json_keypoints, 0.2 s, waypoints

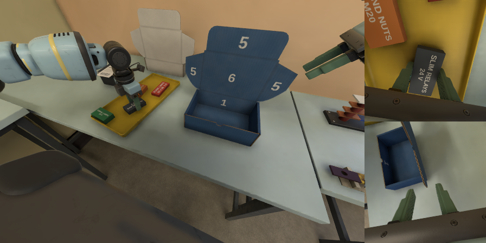R 675 -183 219, 3 57 -82, 100 -6 -1, 40. L 532 381 20, -1 0 -100, -37 -93 0, 44. Base. Head 22 49. Camera 220 29 393, 61 24 -76, 37 -93 0
{"right": {"points": [672.0, -251.2, 317.7, 645.3, -180.9, 219.5, 705.4, -184.4, 219.1]}, "left": {"points": [532.4, 380.5, 139.8, 520.0, 351.1, 19.7, 543.4, 410.8, 19.8]}, "base": [0.0, 0.0, 0.000], "head": [0.382, 0.859]}

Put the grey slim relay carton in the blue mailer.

{"right": {"points": [671.4, -251.3, 317.8, 645.1, -180.9, 219.5, 705.2, -184.7, 219.1]}, "left": {"points": [532.0, 374.9, 192.8, 519.9, 345.9, 72.7, 543.5, 404.5, 72.8]}, "base": [0.0, -0.1, 0.001], "head": [0.380, 0.858]}
